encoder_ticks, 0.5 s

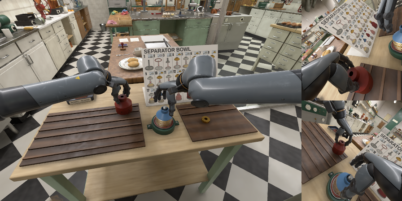R joints 104 69 -99 125 75 -40 56, 546 -27 131, -4 8 -100, 83 55 1, 84, tips 19 -2 124, 28 95 125, 6 100 125, -17 92 122. L joints 67 73 -65 111 70 -53 35, 631 174 94, 1 -1 -100, -90 43 -1, 41, tips 17 -18 124, 26 -77 124, 6 -75 125, -13 -40 67. Torso joints 580. Base. Head 3 40. Camera 136 5 495, 77 4 -64, 6 -100 0
3232,2834,920,3466,2899,1592,2688,84,19,-2,124,28,95,125,6,100,125,-17,92,122,2808,2881,1303,3315,2846,1450,2441,41,17,-18,124,26,-77,124,6,-75,125,-13,-40,67,580,0,0,2048,2086,2499

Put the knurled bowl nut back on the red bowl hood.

3175,2954,1010,3379,3304,1570,2050,84,19,-2,123,28,96,125,6,100,125,-16,92,121,2807,2881,1303,3315,2846,1450,2441,35,17,-24,124,26,-78,124,6,-77,125,-13,-40,66,580,0,0,2048,2084,2500
